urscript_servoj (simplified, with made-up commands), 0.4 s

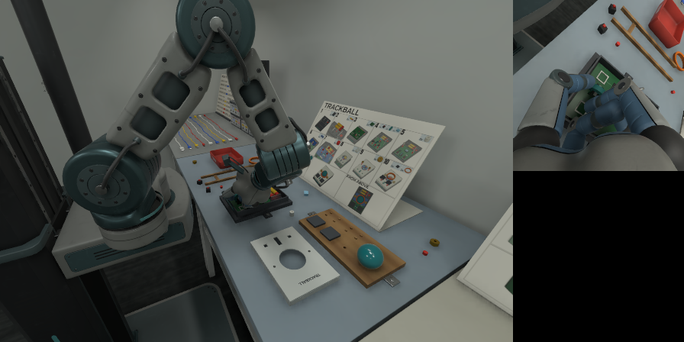R joints 91 -74 35 128 -50 31 6, 317 -6 844, -13 73 -68, 99 4 -14, 22, tips 0 -20 158, -14 0 130, 0 21 158, 23 0 97. Torso joints 551. Base. Camera 119 -572 1224, 37 81 -45, 90 -43 -2
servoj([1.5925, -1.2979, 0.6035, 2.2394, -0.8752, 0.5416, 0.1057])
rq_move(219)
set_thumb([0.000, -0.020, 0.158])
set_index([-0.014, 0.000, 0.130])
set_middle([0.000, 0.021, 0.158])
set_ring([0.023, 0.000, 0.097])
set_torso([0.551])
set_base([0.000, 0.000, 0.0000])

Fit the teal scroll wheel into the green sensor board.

servoj([1.5922, -1.2985, 0.6088, 2.2398, -0.8709, 0.5361, 0.1010])
rq_move(235)
set_thumb([0.000, -0.023, 0.156])
set_index([-0.017, 0.000, 0.127])
set_middle([0.000, 0.019, 0.156])
set_ring([0.023, 0.000, 0.098])
